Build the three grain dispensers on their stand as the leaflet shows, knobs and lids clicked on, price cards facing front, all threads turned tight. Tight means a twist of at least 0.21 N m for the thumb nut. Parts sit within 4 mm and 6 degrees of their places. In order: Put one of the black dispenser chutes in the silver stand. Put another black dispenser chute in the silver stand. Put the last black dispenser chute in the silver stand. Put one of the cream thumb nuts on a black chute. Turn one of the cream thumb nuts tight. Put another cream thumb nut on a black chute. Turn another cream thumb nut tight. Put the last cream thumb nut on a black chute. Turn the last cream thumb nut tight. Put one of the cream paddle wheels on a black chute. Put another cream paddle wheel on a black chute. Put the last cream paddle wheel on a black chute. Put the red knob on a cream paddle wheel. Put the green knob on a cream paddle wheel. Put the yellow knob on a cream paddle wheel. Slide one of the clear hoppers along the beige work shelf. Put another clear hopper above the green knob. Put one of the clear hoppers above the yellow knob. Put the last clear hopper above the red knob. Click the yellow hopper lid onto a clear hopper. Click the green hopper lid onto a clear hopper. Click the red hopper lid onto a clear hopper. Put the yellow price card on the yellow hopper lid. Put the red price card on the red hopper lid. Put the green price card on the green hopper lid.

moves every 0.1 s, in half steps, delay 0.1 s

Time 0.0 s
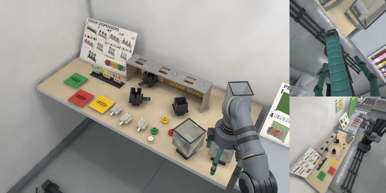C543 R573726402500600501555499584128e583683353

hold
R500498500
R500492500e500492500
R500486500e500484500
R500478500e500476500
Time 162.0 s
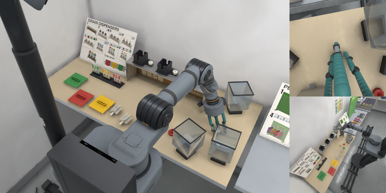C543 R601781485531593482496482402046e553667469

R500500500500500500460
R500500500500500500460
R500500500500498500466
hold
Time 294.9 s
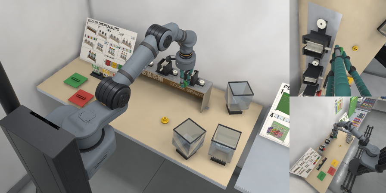C543 R555737533507599510545506411025e514638486

R507502509498498502500
R509502509
R506500511
R506498511
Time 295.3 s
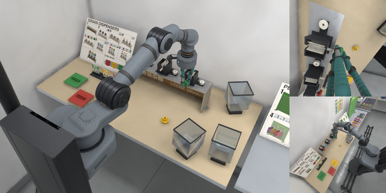C543 R556737534506600508546505411025e515642488

hold
hold
hold
R503500507
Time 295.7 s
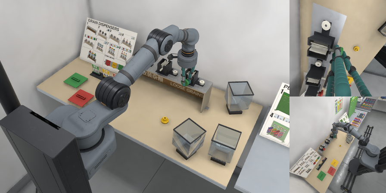C543 R557737536506600508546505411025e515644488

R508500511
R510500514
R508500513
R505500509
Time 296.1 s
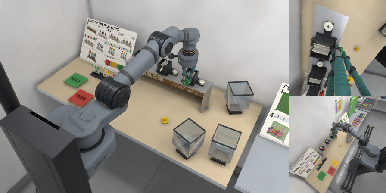C543 R558737538506600508546505411025e516648489

hold
hold
R500500502
R496500497
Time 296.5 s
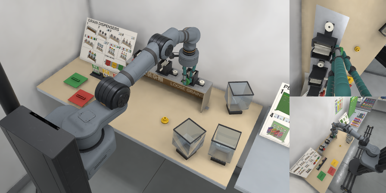C543 R558737538505600508545504411025e516650490

R495500495
R493500491
R495500493
hold
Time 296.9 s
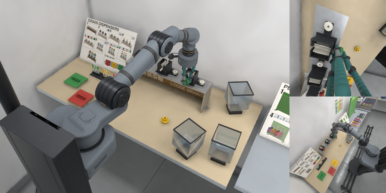C543 R558737537506599509546505411025e515646489

hold
R498500500
R500500502
hold
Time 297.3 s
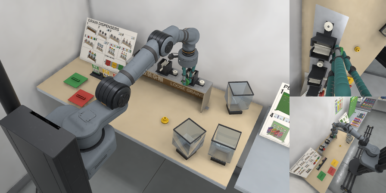C543 R558737537506599508546505411025e515646489

hold
R500500502
hold
hold
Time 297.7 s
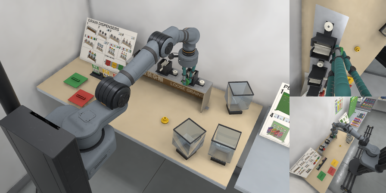C543 R558737538506599508546505411025e515648489

R500500502500500500510
R500500502500500500508
R500500500
hold
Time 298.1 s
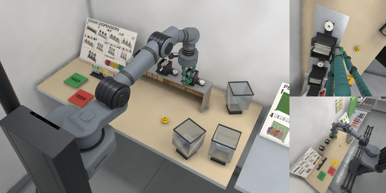C543 R558737538506599508546505411033e515648490

hold
hold
R500500500
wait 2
R500466500
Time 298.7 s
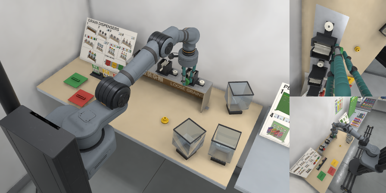C543 R558737538506599508546505411033e515648490

R498434498500500500506
R492432487500496500500
R482454473500486500500
R472478457502468500500
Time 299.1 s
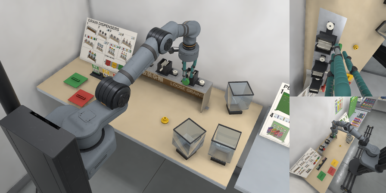C543 R557727537506599509547505412037e514641488

R464498444504450499500
R459524439506438499500
R456546443506434501500
R461566452506432503500
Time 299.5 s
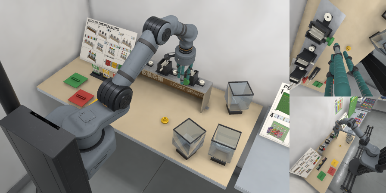C543 R550726526504599514574506433039e511625478

R467574461506430503500
R469578465507430505500
R470578467507432505500
R470582467507430505500
